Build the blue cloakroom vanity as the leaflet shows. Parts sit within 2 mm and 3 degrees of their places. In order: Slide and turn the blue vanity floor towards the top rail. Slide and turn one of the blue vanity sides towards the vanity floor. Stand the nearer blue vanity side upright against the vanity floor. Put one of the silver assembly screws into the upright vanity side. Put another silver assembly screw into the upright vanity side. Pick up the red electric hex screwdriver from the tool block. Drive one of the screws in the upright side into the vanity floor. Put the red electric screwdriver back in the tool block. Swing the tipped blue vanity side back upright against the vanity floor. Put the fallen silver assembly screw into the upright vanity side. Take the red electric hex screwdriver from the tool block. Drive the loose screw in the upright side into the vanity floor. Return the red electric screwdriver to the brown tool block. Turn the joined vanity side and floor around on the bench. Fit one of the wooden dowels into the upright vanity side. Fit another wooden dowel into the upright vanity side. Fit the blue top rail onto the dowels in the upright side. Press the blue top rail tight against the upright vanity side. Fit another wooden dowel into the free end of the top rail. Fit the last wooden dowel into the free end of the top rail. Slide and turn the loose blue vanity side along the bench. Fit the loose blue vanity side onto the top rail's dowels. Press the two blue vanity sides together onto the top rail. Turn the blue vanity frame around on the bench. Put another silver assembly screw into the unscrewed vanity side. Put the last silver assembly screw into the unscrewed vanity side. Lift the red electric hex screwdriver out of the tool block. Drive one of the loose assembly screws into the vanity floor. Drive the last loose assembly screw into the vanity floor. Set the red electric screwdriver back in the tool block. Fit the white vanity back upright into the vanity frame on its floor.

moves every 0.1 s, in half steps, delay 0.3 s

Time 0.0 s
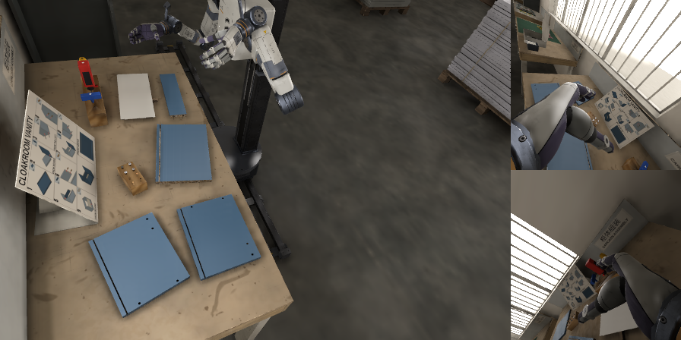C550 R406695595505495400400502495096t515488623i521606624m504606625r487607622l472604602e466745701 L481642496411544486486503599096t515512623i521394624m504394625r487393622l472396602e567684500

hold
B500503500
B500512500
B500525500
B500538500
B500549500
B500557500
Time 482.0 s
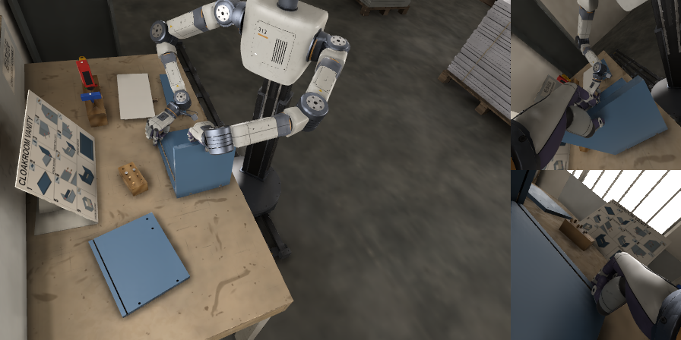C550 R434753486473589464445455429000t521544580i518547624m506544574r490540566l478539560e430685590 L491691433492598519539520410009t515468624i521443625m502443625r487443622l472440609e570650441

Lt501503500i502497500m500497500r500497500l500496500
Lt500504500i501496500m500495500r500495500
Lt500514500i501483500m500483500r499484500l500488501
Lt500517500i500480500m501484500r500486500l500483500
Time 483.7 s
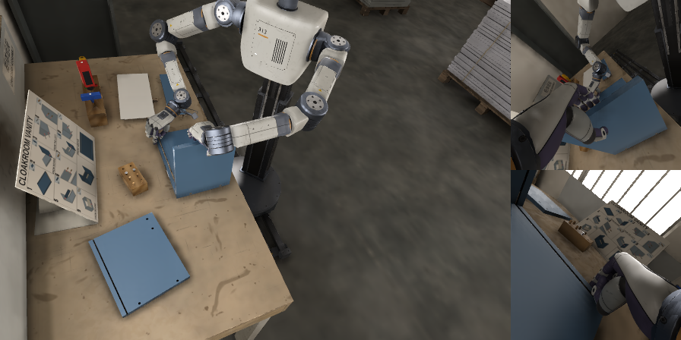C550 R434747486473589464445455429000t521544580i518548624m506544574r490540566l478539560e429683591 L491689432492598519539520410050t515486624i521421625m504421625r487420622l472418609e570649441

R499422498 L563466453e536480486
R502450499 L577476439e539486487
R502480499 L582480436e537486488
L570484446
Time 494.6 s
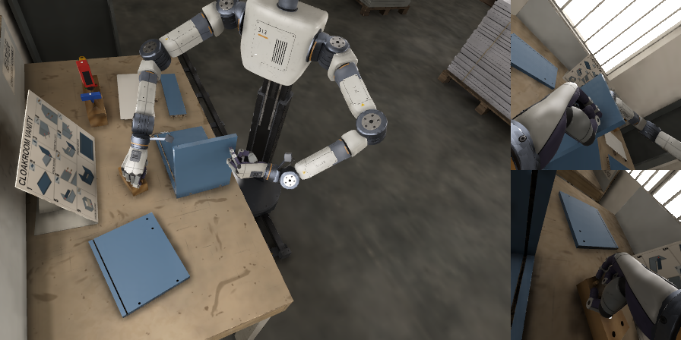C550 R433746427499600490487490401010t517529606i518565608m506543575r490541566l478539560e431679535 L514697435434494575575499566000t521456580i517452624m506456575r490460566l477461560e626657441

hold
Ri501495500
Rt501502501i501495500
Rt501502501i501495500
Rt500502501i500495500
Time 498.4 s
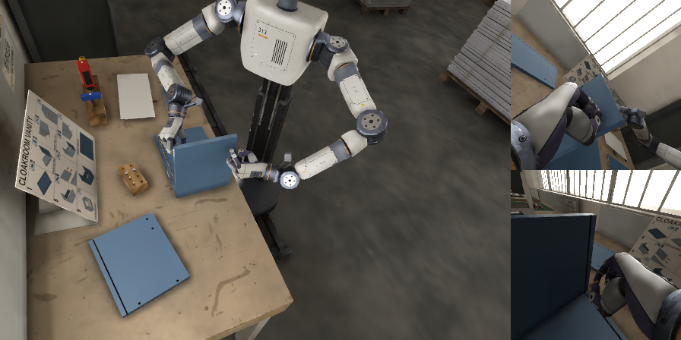C550 R471717442539580455444482419000t518538606i519555608m506545562r490543556l478542551e432692561 L514697435434494575575499566000t521456580i517452624m506456575r490460566l477461560e626657441

R542486518481516470500
R545488519479516471500
R542488518480516472500
R544488517478516473500
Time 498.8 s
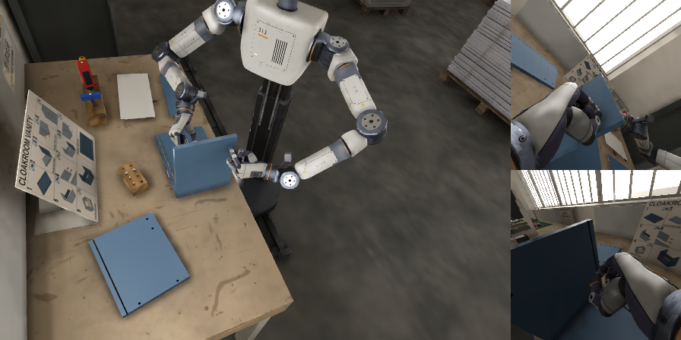C550 R480713445550564442433487427000t518538606i519555608m506545562r490543556l478542551e440701567 L514697435434494575575499566000t521456580i517452624m506456575r490460566l477461560e626657441

R544486517477518475500
R544488517476518473500
R544486517474518474500
R545486514473516477500e629544539
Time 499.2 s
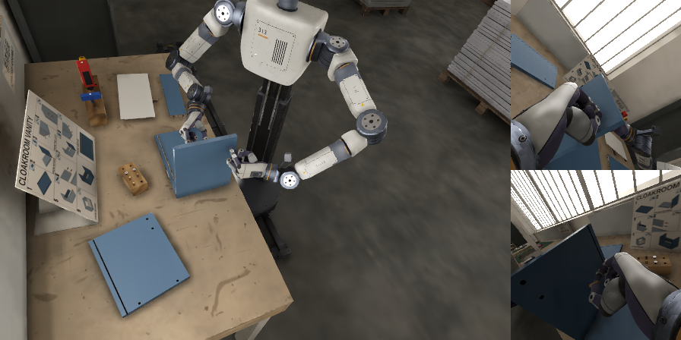C550 R488710448554544428423491437000t518538606i519555608m506545562r490543556l478542551e456713575 L514697435434494575575499566000t521456580i517452624m506456575r490460566l477461560e626657441

R546486513473516477500e641534536
R545488512476516477500
R544488510476516477500t504526480i507472474
R538490497482512483500
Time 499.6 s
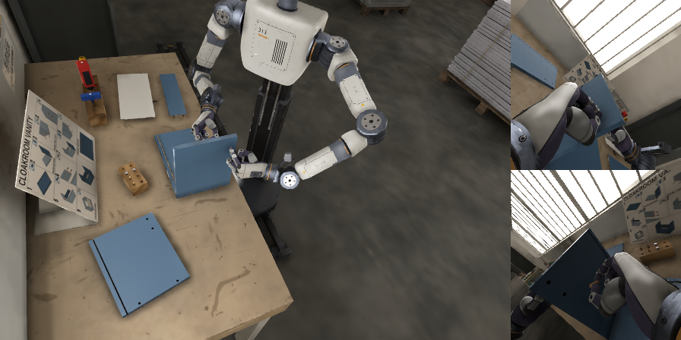C550 R497706451550521416415495448000t518538606i519555608m506545562r490543556l478542551e482723582 L514697435434494575575499566000t521456580i517452624m506456575r490460566l477461560e626657441

R531494482488508489500e590498488
R520496475e540500477
R512500478e512502478
R505500485e498502485
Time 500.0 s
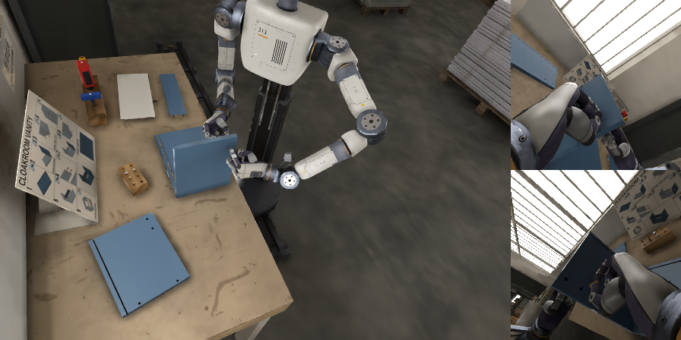C550 R505703451543502410410500457000t517538606i519555608m506545562r490543556l478542551e508724584 L514697435434494575575499566000t521456580i517452624m506456575r490460566l477461560e626657441

Re496502493
R502500499498500501500
Re498500501
L500500500
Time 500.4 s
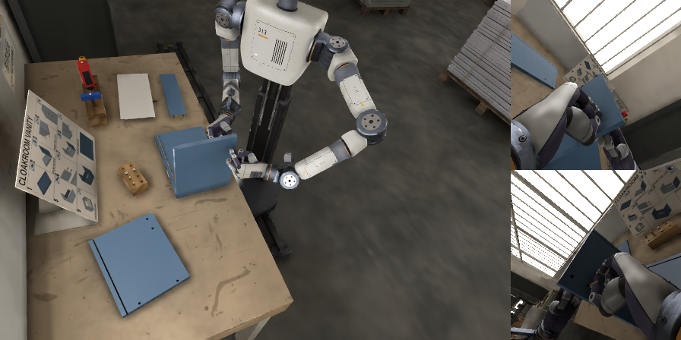C550 R507703447542500409409500458000t517538606i519555608m506545562r490543556l478542551e510724581 L514697435434494575575499566000t521456580i517452624m506456575r490460566l477461560e626657441

hold
R500500500
hold
R502498496 L499500503
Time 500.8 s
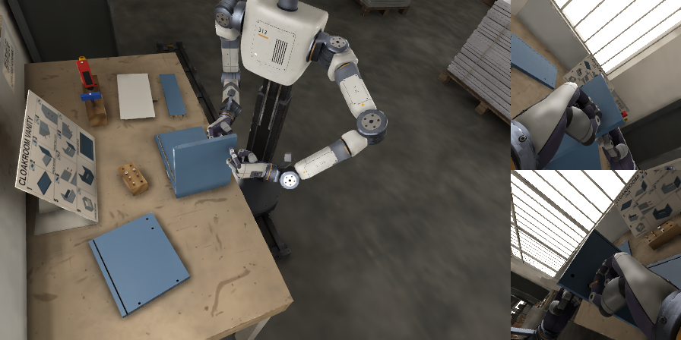C550 R508703447542500409409500458000t517538606i519555608m506545562r490543556l478542551e509724581 L514697435434494575575499566000t521456580i517452624m506456575r490460566l477461560e626657441

R503498493 L497500507
R502498492e496502490 L496498509
R501500494e490504492 L497498507
R501500494e486504492
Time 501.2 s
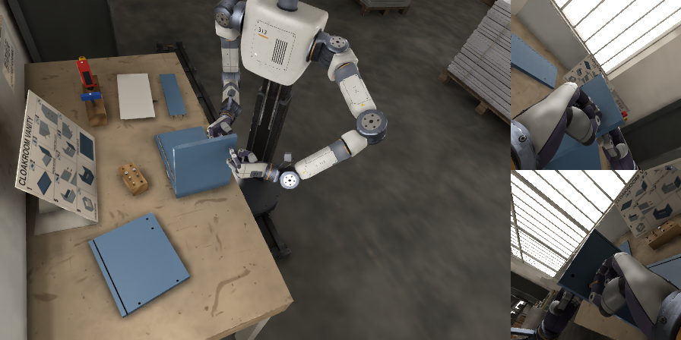C550 R508702447542500409409500458000t517538606i519555608m506545562r490543556l478542551e509724580 L513697436434494575575499566000t521456580i517452624m506456575r490460566l477461560e626657441

Re487502494 L499500503
R501500494
R504500495 L499500503
R504500495 L499500503i500501500
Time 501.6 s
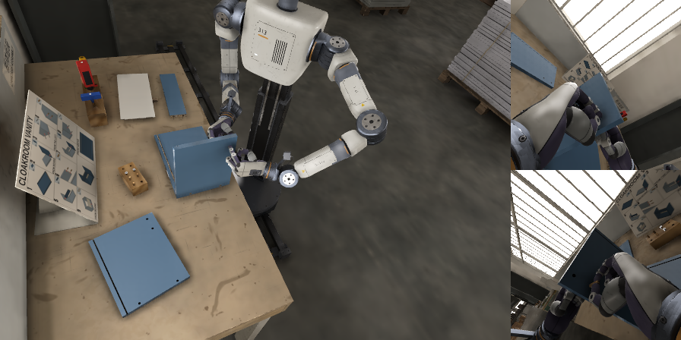C550 R508702446542500409409500458000t517538606i519555608m506545562r490543556l478542551e507725579 L513697437434494575575499566000t521456580i517452624m506456575r490460566l477461560e626657441

R502498496
Li500501500
R501496497 Li500499500
R499498498
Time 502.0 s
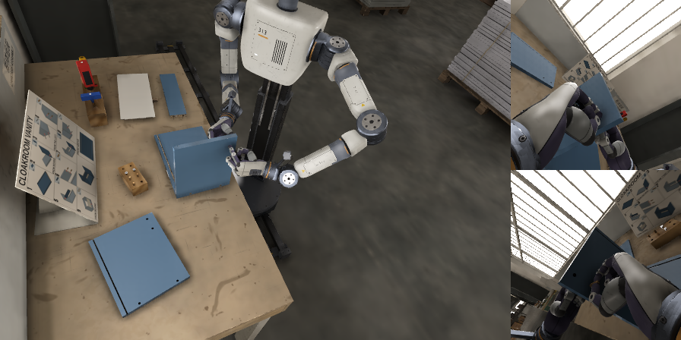C550 R508703445542500409409500458000t517537606i519555608m506545562r490543556l478542551e507725578 L513697437434494575575499566000t521456580i517453624m506456575r490460566l477461560e626658441

R498498497
R499500498 Li500498501
Li499497501
R502502499 Li500499500
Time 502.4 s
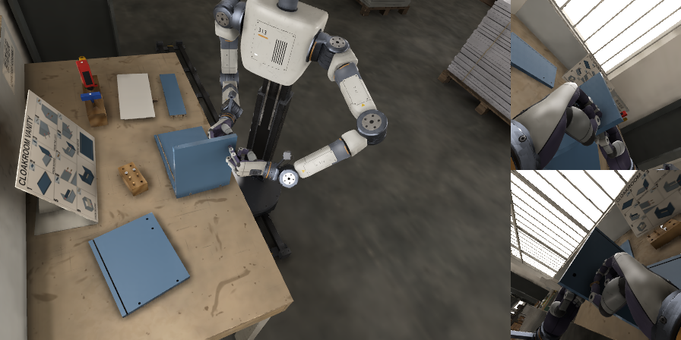C550 R508703445542500409409500458000t517537606i519555608m506545562r490543556l478542551e508725578 L513697437434494575575499566000t521456580i517451624m506456575r490460566l477461560e626658441

R504502500 Li500502499
R504500500
Li500499500
R504498500
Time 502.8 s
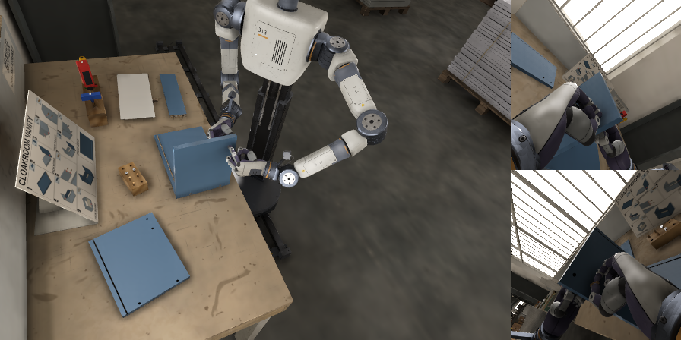C550 R508703445542500409409500458000t517537606i519555608m506545562r490543556l478542551e508724578 L513697437434494575575499566000t521456580i517453624m506456575r490460566l477461560e626658441

R504496500
R502496499
hold
L499500503
R502498496
L498500504
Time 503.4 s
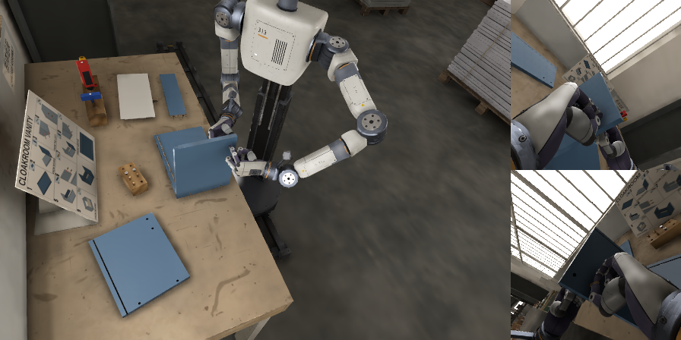C550 R509703445542500409409500458000t517537606i519555608m506545562r490543556l478542551e508725578 L513697437434494575575499566000t521456580i518454624m506456575r490460566l477461560e626658441

R502498496 Li499497501
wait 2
R502498496 Li499497501
R504498495 L497500507
R505498492e492502491 Li499497501
R506498491e485502488 L496500509
R508498490e483502487 L495500510
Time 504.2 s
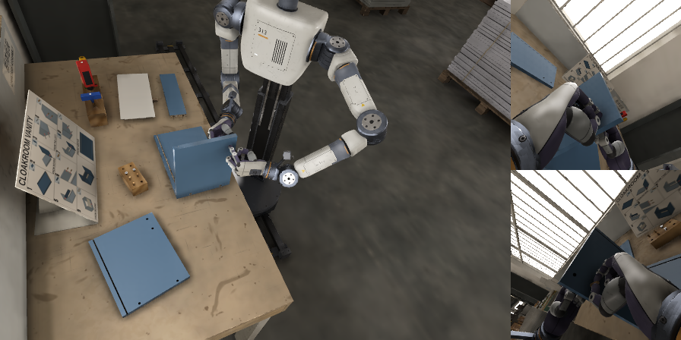C550 R509703445542500409409500458000t517537606i519555608m506545562r490543556l478542551e508725578 L513697437434494575575499566000t521456580i517453624m506456575r490460566l477461560e626658441

R510498489e484502486 L494500513
R510498489e491502486 L494500516
R511498488e499502487
R511498488e503500486 L492500517
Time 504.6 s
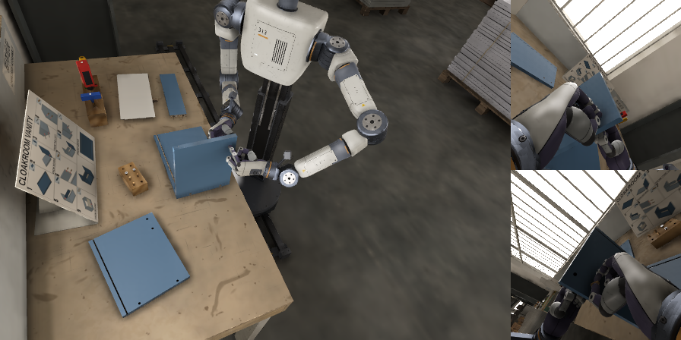C550 R509703444542500409409500458000t517538606i519555608m506545562r490543556l478542551e506725577 L513697437434494575575499566000t521456580i517452625m506456575r490460566l477461560e627658441

R513498487t504526482e505500485 L490500518
R513498487e505500485 L491500520
R513498487t505526479i507472477e503500486
R511498488e503500486 Li499500500
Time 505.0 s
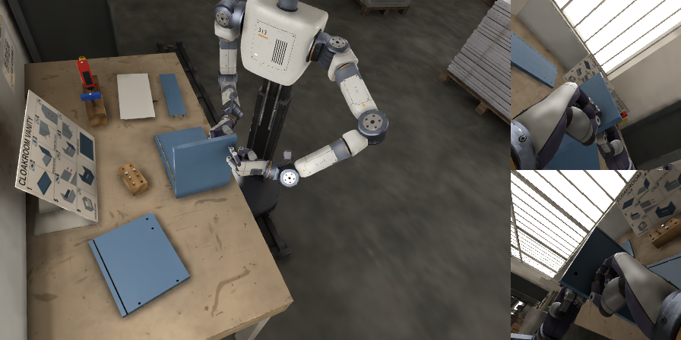C550 R509703443542500409409500458000t517538605i519556607m506545562r490543556l478542551e506725576 L513697437433494574574499567000t521456580i517451625m506456575r490460566l477461560e627658442

Re503500486 Li500501500
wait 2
L490502518i500502499
R508500490 L491502513500504500500
R506500494500500500500 L495502508
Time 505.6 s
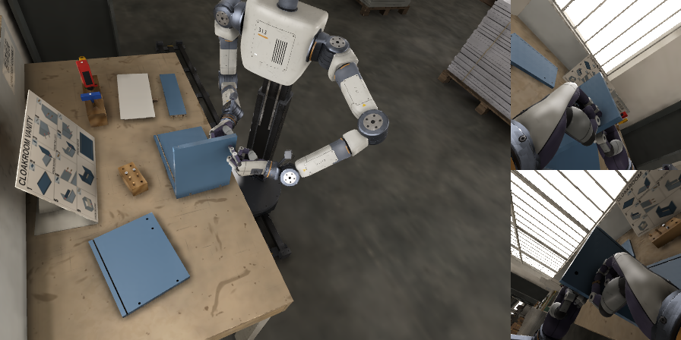C550 R510703443542500409409500458000t517538605i519556607m506545562r490543556l478542551e506725576 L514697438433494574574499567000t521456580i517450625m506456575r490460566l477461560e628658442

R502500496t503521486i505477485 L499502503i500499500
Rt501508496i502491496 L502502499
R501500497t500499500i500501500 L501502494
Rt500497499i499504499 L502500492i500505499
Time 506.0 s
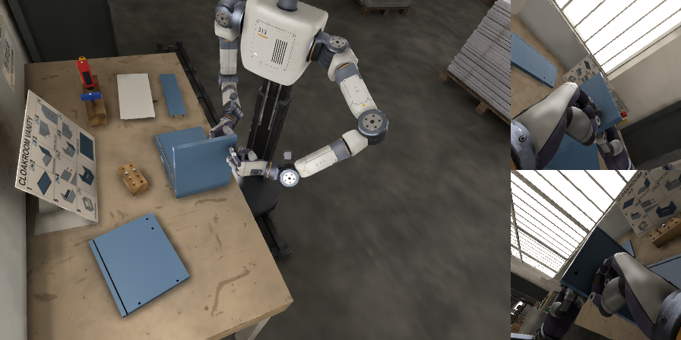C550 R510703443541500409409499459000t517538605i519556607m506545562r490543556l478542551e507725576 L514697437434494575575499566000t521456580i517450625m506456575r490460566l477461560e627658441

Rt500495500i499506500 L504500491i500502500
Rt500491501i498509500m500499505r500500503l500499504 Li500502500
Rt500493501i499506500m500498507r500499504l500499503
Rt500497501i499503500m500498507r500498507l501498506
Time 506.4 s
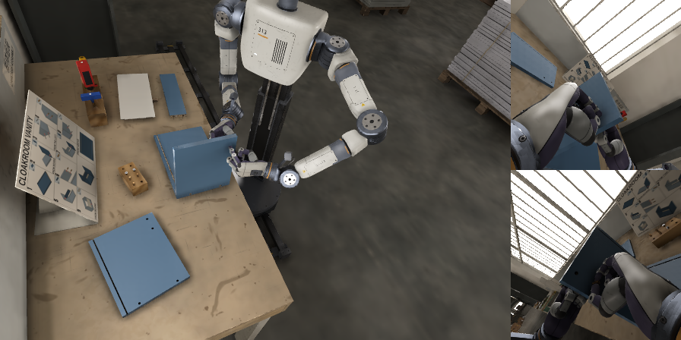C550 R510703442542500409409500458002t517535605i518559607m506545562r490543556l478542551e506725575 L514697436434494575575499566000t521456580i517452625m506456575r490460566l477461560e627657441

R499500503m500500506r500499504l501499503
R495500510m500500505r500500504l500500503 L501500497
R488502519r500500502l500500502
R478504528502500503500r500500502
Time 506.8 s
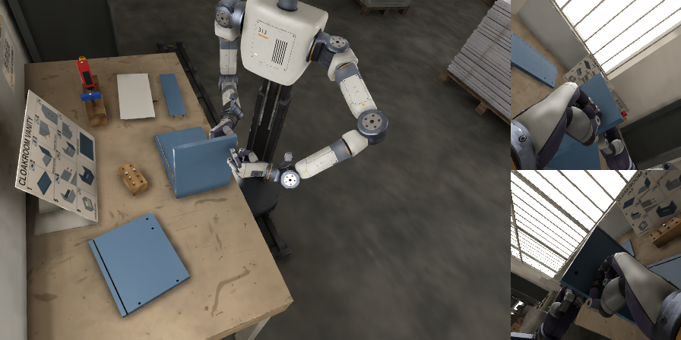C550 R510703443542500409409499458010t517529606i518565607m506543571r490541562l479539556e506725575 L514697436434494575575499566000t521456580i517452624m506456575r490460566l477461560e627657441

R468506528507498507500r500500502
R451512512514496515500l501500501e391498503
R441518493522494519500r500499501
R434524478527492523500
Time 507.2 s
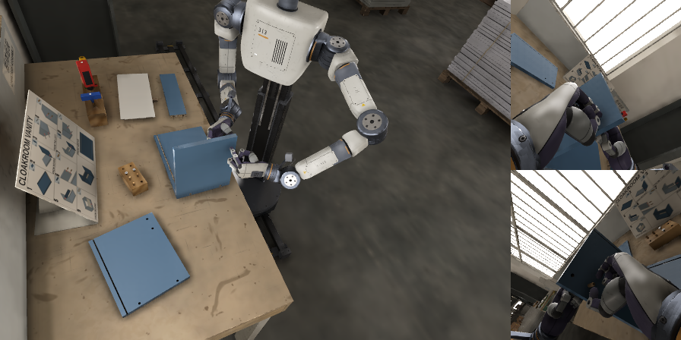C550 R506703447542503409409498458010t518529606i517565607m506543574r490541565l478539558e501725580 L514697436434494575575499566000t521456580i517452624m506456575r490460566l477461560e627657441

R432524475529490527500
R435524475529490527500
R433524476529492527500
R435524475529492527500
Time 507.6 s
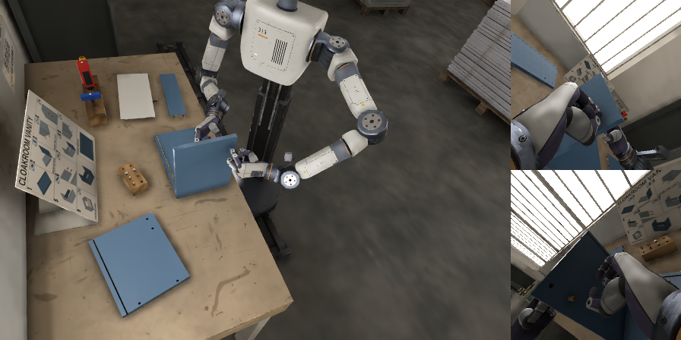C550 R494708445545524414412492452010t517529606i517565607m506543574r490540566l479539559e473721575 L514697436434494575575499566000t521456580i517452624m506456575r490460566l477461560e627657441

R433524474529492527500e405442458
R433526474529492527500e414440458
R433526474529492527500
R435524475529492527500
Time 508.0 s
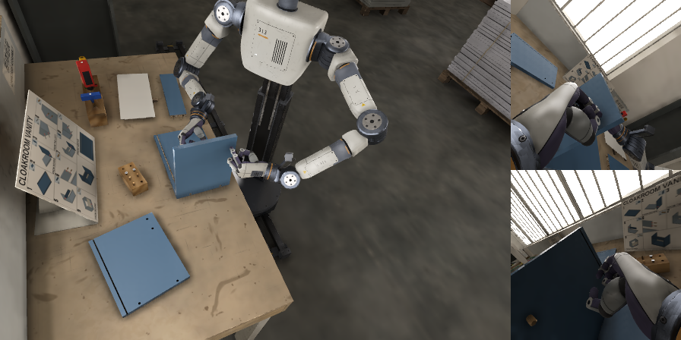C550 R480714440543549424417487445010t517529606i517565607m506543574r490540566l479539559e452711567 L514697436434494575575499566000t521456580i517452624m506456575r490460566l477461560e627657441

R435524475529492527500
R436524474529490527500
R435524472529490527500
R436524474529492527500
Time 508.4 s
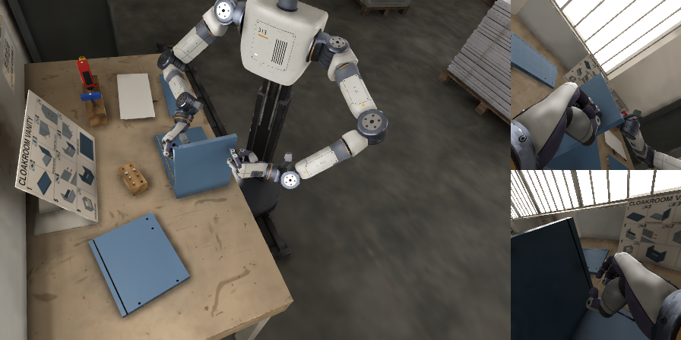C550 R466720436535570438423484438010t517529606i517565607m506543574r490540566l479539559e440700559 L514697436434494575575499566000t521456580i517452624m506456575r490460566l477461560e627657441

R436526474529492527500
R438526473529492527500
R437526471527492528500e491462449
R437528471527492528500
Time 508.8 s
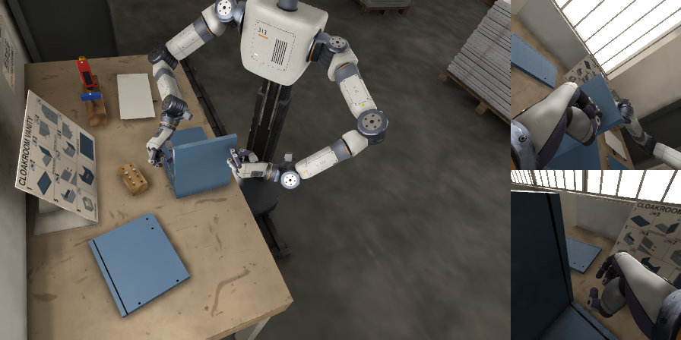C550 R453726431524586456431484430010t517529606i517565607m506543574r490540566l479539559e434692550 L514697436434494575575499566000t521456580i517452624m506456575r490460566l477461560e627657441

R437528471528492525500
R438528473528492525500
R439526475526492526500
R451524479521494522500
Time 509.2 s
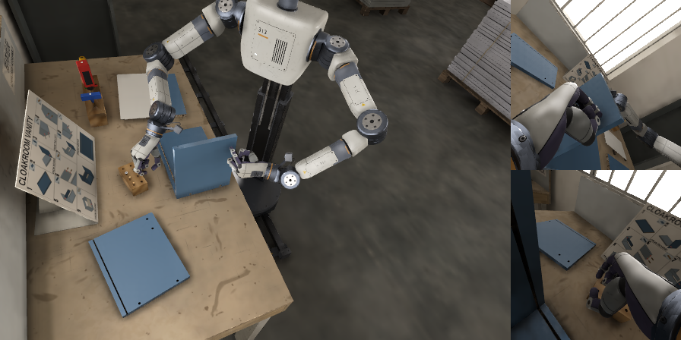C550 R439732426510596475438486423010t517529606i517565607m506543574r490540566l479539559e433685540 L514697436434494575575499566000t521456580i517452624m506456575r490460566l477461560e627657441

R464518485517496515500
R481508493510498508500
R493502497503498505500
hold
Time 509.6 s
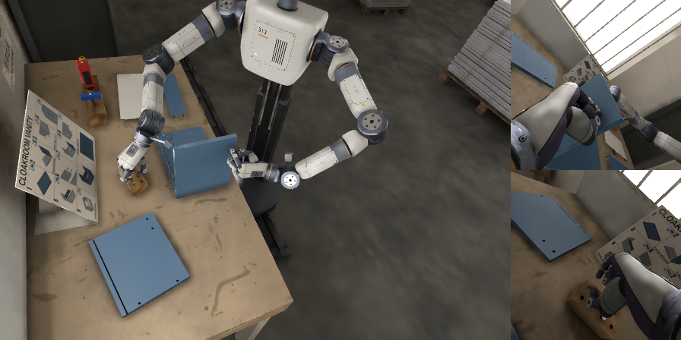C550 R429737423497599491443490418010t517529606i517565607m506543574r490540566l479539559e436681530 L514697436434494575575499566000t521456580i517452624m506456575r490460566l477461560e627657441

hold
R500500500
R500508500
R498520501500502500500
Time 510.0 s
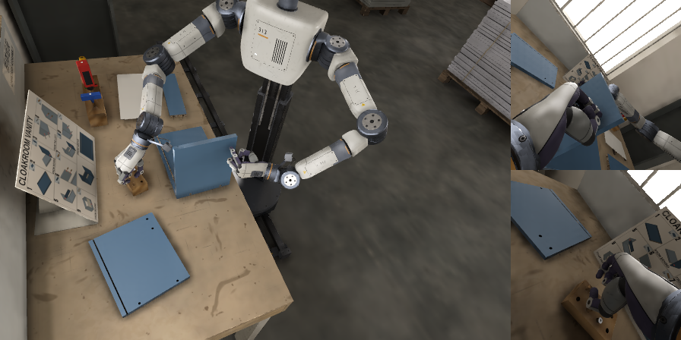C550 R428738423494600492444490418010t517529606i517565607m506543574r490540566l479539559e436681529 L514697436434494575575499566000t521456580i517452624m506456575r490460566l477461560e627657441

R498530501
R498530501
R500528500
R501526502
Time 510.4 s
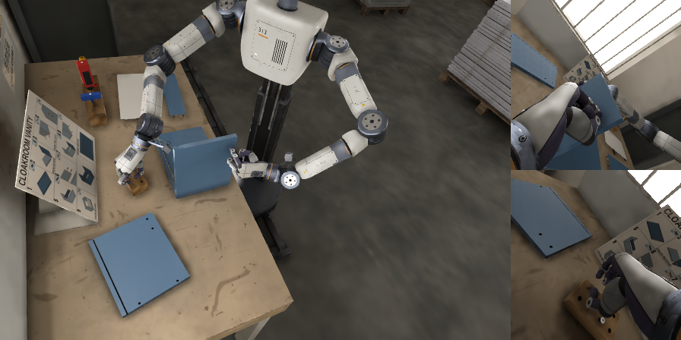C550 R427741423494600492443490418010t517529606i517565607m506543574r490540566l479539559e437682529 L514697436434494575575499566000t521456580i517452624m506456575r490460566l477461560e627657441

R501518502
R500508500
hold
hold
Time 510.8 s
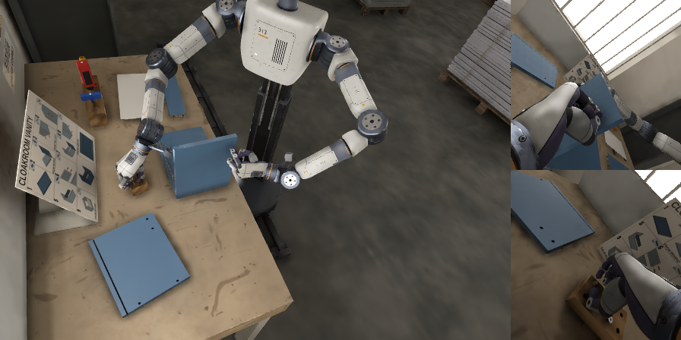C550 R427746423494600492443490418010t517529606i517565607m506543574r490540566l479539559e439684529 L514697436434494575575499566000t521456580i517452624m506456575r490460566l477461560e627657441

hold
Rt500504501i500495501
hold
Ri500495500
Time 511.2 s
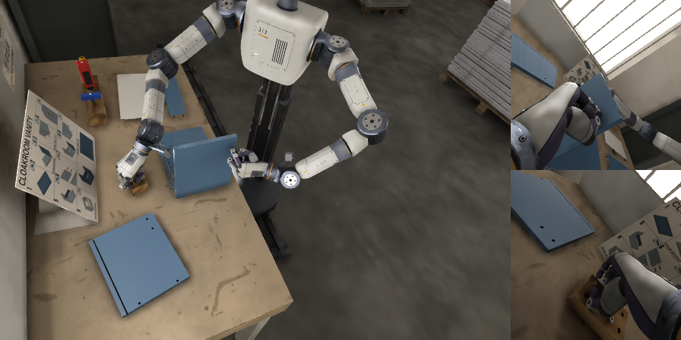C550 R427746423494600492443490418010t517529606i517565607m506543574r490540566l479539559e439684529 L514697436434494575575499566000t521456580i517452624m506456575r490460566l477461560e627657441

Rt500502500i501494499
Rt500502500i501494499
Rt500498500i500495500
Rt500496500i500495500
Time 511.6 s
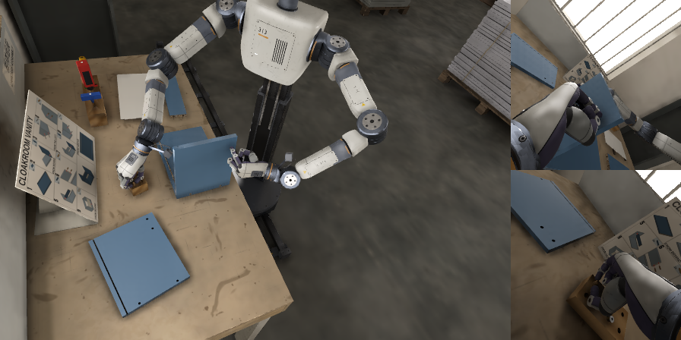C550 R428746423494600492443490418003t517533606i518559608m506543574r490540566l479539559e439684529 L514697436434494575575499566000t521456580i517452624m506456575r490460566l477461560e627657441

Rt501504498i501495497
Rt502517492i503486489m500500498r500501498l500500498
Rt504526484i506479481m500500497r500500497
Rt504527482i506477479m500500497r500500497l500500497
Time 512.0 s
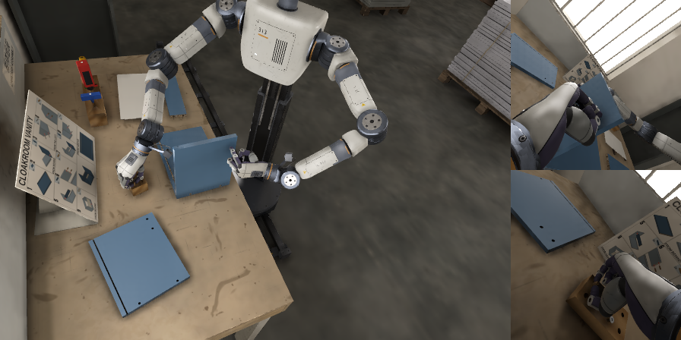C550 R427746423494600492443490418001t517533605i519554608m506543574r490540566l479539559e439684529 L514697436434494575575499566000t521456580i517452624m506456575r490460566l477461560e627657441

Rt504527480i506474477m500500497r500500497
Rt504526481i507475478m500500497r500500497l501501498
Rt504522485i506477481m500500497r500500497l501501498
Rt503518488i505480484m500500497r500500497l500501498
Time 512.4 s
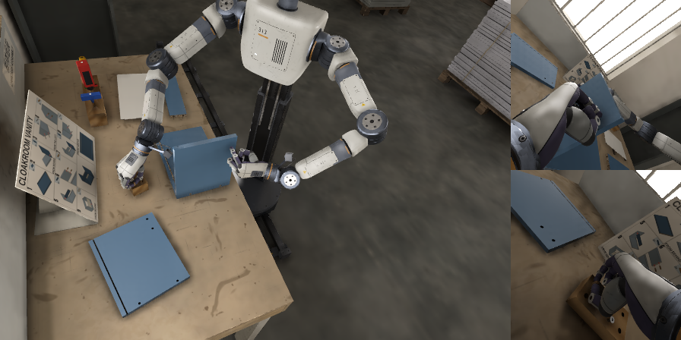C550 R427746423494600492443490418000t518537605i519554608m507543570r490540562l479540556e439684529 L514697436434494575575499566000t521456580i517452624m506456575r490460566l477461560e627657441

Rt502515491i504482487m500500497l500500498
R500494500t501512493i503485490m500500497r500501497l500500498
R500484500m500500497l500501498
R499468498m500501498l500501498e487484501
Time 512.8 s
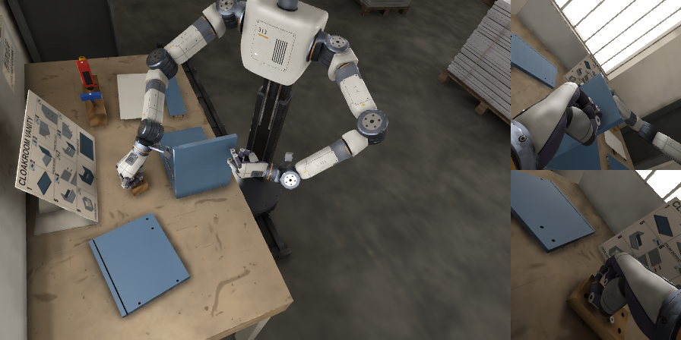C550 R427746423494600492443490418000t518537606i519554608m507543566r490540559l479541553e439684529 L514697436434494575575499566000t521456580i517452624m506456575r490460566l477461560e627657441

R500456500m500501498r499501499e483480504
R507448503498502497500e482482509
R517446508493502493500e480488520
R534452516486504485500t502513493m500501500r500502499
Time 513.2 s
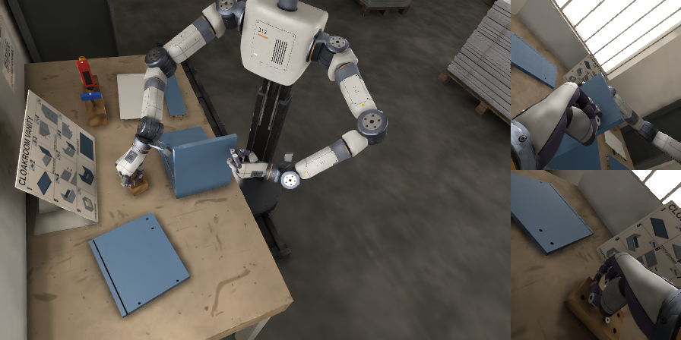C550 R427740423494600492443490418000t517536606i519554608m507544563r490541557l478541551e437682529 L514697436434494575575499566000t521456580i517452624m506456575r490460566l477461560e627657441

R548458527477506479500
R560464531474508474500t502514491i503484488
R563464531470508472500t503517489i504482486
R564464530470508472500t503520487i504479483
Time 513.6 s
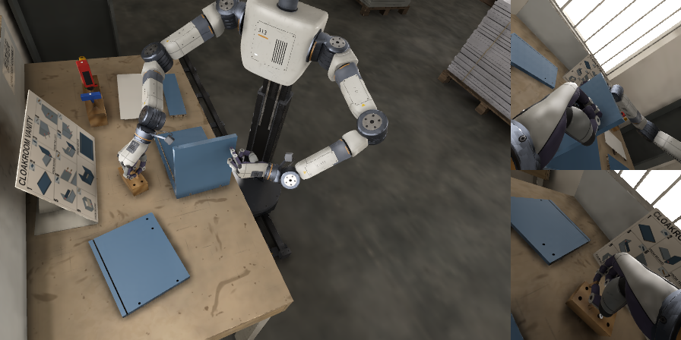C550 R434731425503598483440488421000t517536606i519554608m507545563r490543556l478542551e432681536 L514697436434494575575499566000t521456580i517452624m506456575r490460566l477461560e627657441

R564466530472508471500t504523485i506477481
R564466530473508472500t504525482i506475478
R564466530471508473500t505527479i507474475e504526547
R564466530471508473500t504525481i506475477
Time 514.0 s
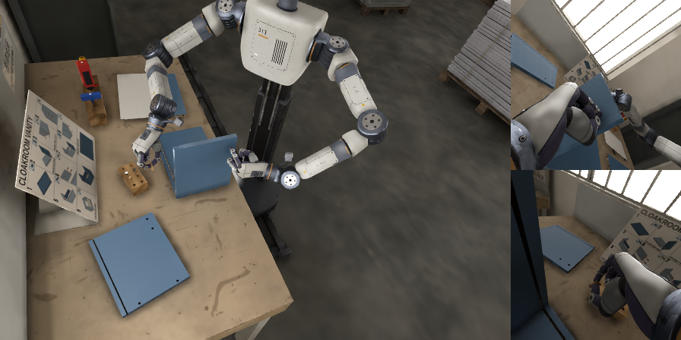C550 R447723431519591463433484428000t517537606i519554608m507545563r490543556l478542551e431687547 L514697436434494575575499566000t521456580i517452624m506456575r490460566l477461560e627657441

R564468530473508472500t504522484i506477480
R564468530473508472500t503520487i505479483
R566468529470508472500t503519487m500500499
R566470529471508473500t502515490i504483487r500500499l500501499
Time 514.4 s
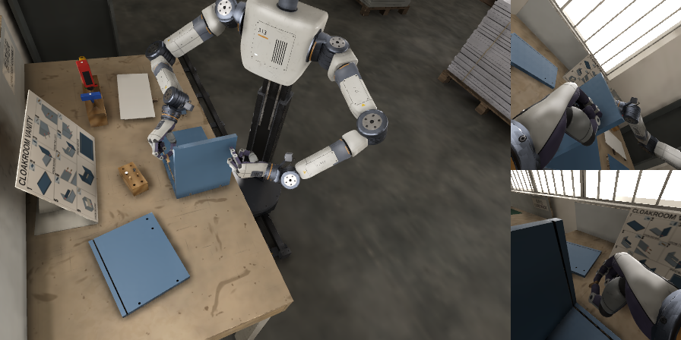C550 R461715436532577444426484435000t517537606i519554609m507545563r490543556l478542551e433693556 L514697436434494575575499566000t521456580i517452624m506456575r490460566l477461560e627657441

R566470529471508473500t502517489i504482485
R567468526471508473500t502513492i504485489
R568468528470508472500t502514491i503484488e566554536
R568470528471508473500l500500501
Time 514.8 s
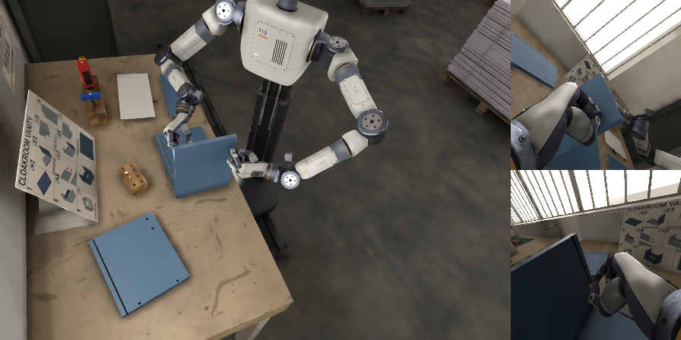C550 R474708441541557429419486442000t517537606i519554609m507545562r490543555l478542550e441703564 L514697436434494575575499566000t521456580i517452624m506456575r490460566l477461560e627657441

R566470529471508473500t502517490i504482486m500500501r500500501
R567470526471508473500t502513492i503485489
R567468526471508473500t502513493i503486490
R565470525471508473500t502514492i503485489e617542535
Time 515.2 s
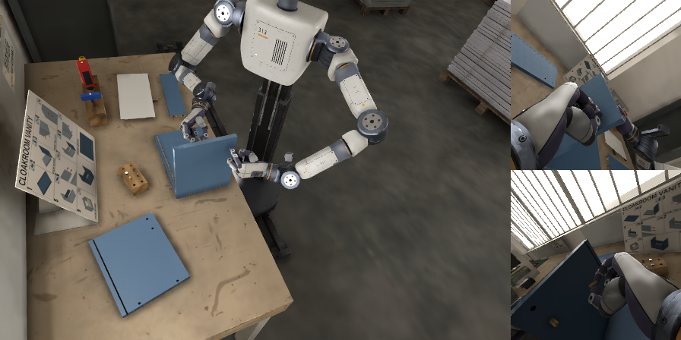C550 R488701447545533417414491450000t517536606i519554608m507545562r490543555l478542551e456714571 L514697436434494575575499566000t521456580i517452624m506456575r490460566l477461560e627657441

R563472521474508474500e616532530
R553480505481506481500t502513493i503486490e597522512
R542486488488504489500e571514493
R527494478
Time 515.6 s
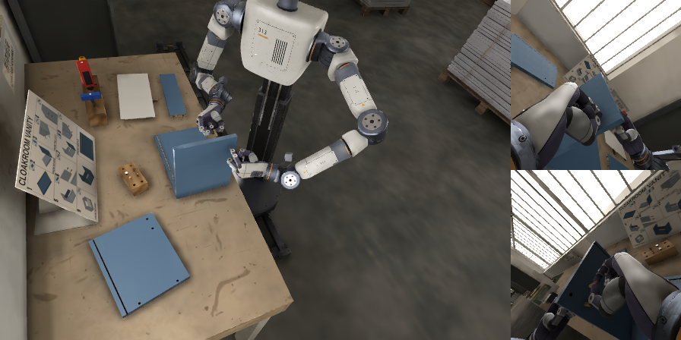C550 R501694451544508410410498456000t517536606i519554608m507545563r490543556l478542551e479723578 L514697436434494575575499566000t521456580i517452624m506456575r490460566l477461560e627657441

R517500478496500498500
R505502485
hold
hold
